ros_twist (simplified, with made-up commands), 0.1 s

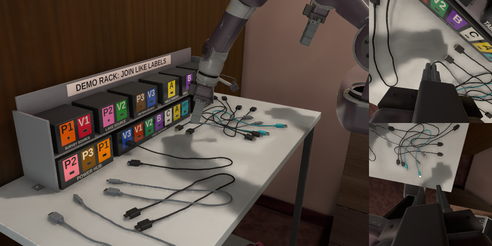R 332 -299 294, 27 11 -96, 34 -94 -1, 30. L 554 63 78, 22 9 -97, 42 -91 1, 3. Base. Camera 38 977 490, 48 -79 -38, -85 -52 1

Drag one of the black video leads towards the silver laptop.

right_twist: {linear: {x: 0.000, y: 0.000, z: 0.000}, angular: {x: 0.00, y: 0.00, z: 0.00}}
right_gripper: {position: 0.030}
left_twist: {linear: {x: -0.047, y: 0.198, z: 0.052}, angular: {x: -0.06, y: -0.02, z: 0.15}}
left_gripper: {position: 0.000}
cmd_vel: {linear: {x: 0.000, y: 0.000}, angular: {z: 0.00}}
